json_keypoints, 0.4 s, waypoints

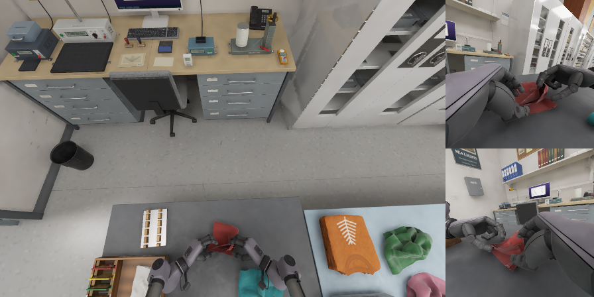R 127 -45 836, 4 80 -59, 92 20 34, 30, tips 15 25 124, 23 70 125, 5 70 125, -11 40 66, -27 37 59. L 131 43 830, 4 -80 -60, -92 21 -33, 30, tips 15 -25 124, 22 -69 125, 5 -70 125, -11 -40 66, -27 -38 59. Base. Camera 220 -2 1753, 41 -1 -91, -3 -100 0
{"right": {"points": [122.0, -141.5, 907.4, 104.3, -50.2, 827.4, 150.3, -40.0, 844.7], "thumb": [15.1, 24.5, 124.0], "index": [22.5, 69.8, 125.4], "middle": [5.0, 69.8, 124.9], "ring": [-11.3, 39.9, 66.1], "little": [-27.0, 37.4, 59.0]}, "left": {"points": [126.8, 138.5, 902.9, 108.2, 48.1, 822.3, 154.2, 37.9, 838.6], "thumb": [15.1, -24.6, 124.3], "index": [22.5, -69.3, 124.9], "middle": [5.0, -69.7, 124.9], "ring": [-11.3, -39.9, 65.9], "little": [-27.1, -38.0, 59.5]}, "base": [0.0, 0.0, 0.000]}

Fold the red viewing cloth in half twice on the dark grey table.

{"right": {"points": [119.8, -140.3, 909.3, 103.0, -49.8, 828.4, 148.2, -39.7, 845.3], "thumb": [15.2, 25.0, 124.1], "index": [22.9, 69.6, 125.2], "middle": [5.0, 68.9, 125.2], "ring": [-11.5, 39.9, 66.3], "little": [-26.6, 37.4, 58.8]}, "left": {"points": [124.0, 135.9, 906.5, 107.2, 48.1, 822.8, 152.8, 37.8, 839.0], "thumb": [15.3, -24.9, 124.3], "index": [22.0, -69.3, 124.8], "middle": [5.0, -68.7, 124.9], "ring": [-11.4, -39.9, 66.1], "little": [-27.2, -38.0, 59.6]}, "base": [0.1, -0.1, 0.000]}
